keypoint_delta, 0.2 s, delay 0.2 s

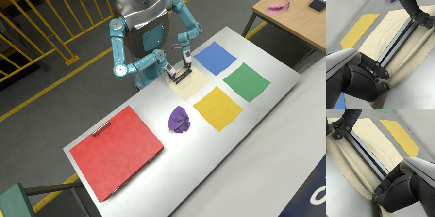R 22 1025 702, 0 100 0, 79 0 -61, 0, tips 14 42 122, 16 54 125, 4 53 123. L 146 1025 803, 0 100 0, -44 0 90, 0, tips 17 -47 121, 28 -52 124, 4 -52 123. Base. Camera 1039, -4 92 39, 100 4 0

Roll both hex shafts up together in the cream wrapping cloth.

R500499500499500499499500499t504524489i503482493m501494497 L500498500500499500500499500t502480490i492515492m501505498 B500500500
